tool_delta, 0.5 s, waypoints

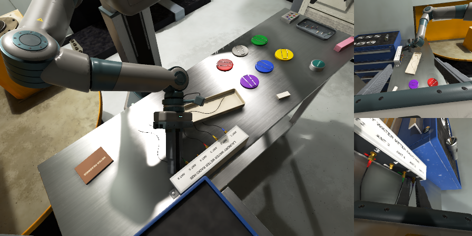R -64 566 189, -4 53 -85, -55 -72 -42, 15. L 299 307 615, -72 38 -58, -64 -5 77, 128. Camera 600, -8 84 54, 100 10 0

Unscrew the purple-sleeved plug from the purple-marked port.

R498500501589498572500 L500500501
